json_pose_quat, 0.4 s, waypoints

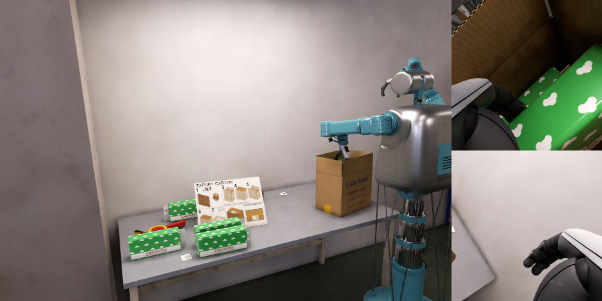R 400 -243 1497, 8 3 -100, 94 34 9, 78, tips 15 0 124, 21 93 125, 4 93 125. L 467 99 1057, 47 10 -88, 86 18 48, 54, tips 15 -13 124, 22 -82 125, 4 -82 125. Base. Camera -1097 1491 1607, 92 -34 -21, -36 -93 -5
{"right": {"position": [0.400, -0.243, 1.497], "rotation": [0.026, 0.573, 0.818, 0.035], "gripper": 0.078, "thumb": [0.015, 0.000, 0.124], "index": [0.021, 0.093, 0.125], "middle": [0.004, 0.093, 0.125]}, "left": {"position": [0.467, 0.099, 1.057], "rotation": [0.157, 0.609, 0.753, 0.195], "gripper": 0.054, "thumb": [0.015, -0.013, 0.124], "index": [0.022, -0.082, 0.125], "middle": [0.004, -0.082, 0.125]}, "base": [0.000, 0.000, 0.000]}

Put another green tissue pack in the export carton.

{"right": {"position": [0.399, -0.243, 1.498], "middle": [0.004, 0.092, 0.125]}, "left": {"position": [0.474, 0.101, 0.928], "rotation": [0.162, 0.607, 0.751, 0.201], "gripper": 0.039, "thumb": [0.018, -0.041, 0.119], "index": [0.021, -0.063, 0.122], "middle": [0.004, -0.070, 0.122]}}
